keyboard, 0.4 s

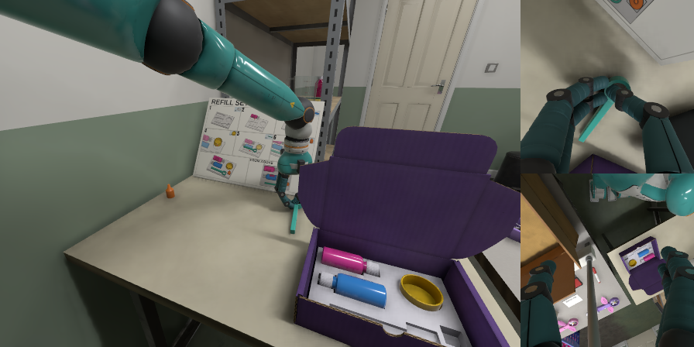R 220 -145 -144, -12 98 15, -69 -19 70, 126, tips 0 -75 146, 12 74 147, -12 74 147. L 88 303 498, 0 100 1, 97 -1 24, 0, tips 0 7 145, 12 -6 146, -12 -7 146. Base. Head 46 24. Camera 325, 0 40 92, 100 0 0

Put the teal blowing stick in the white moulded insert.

L> a29 r36 s33 k1 e9
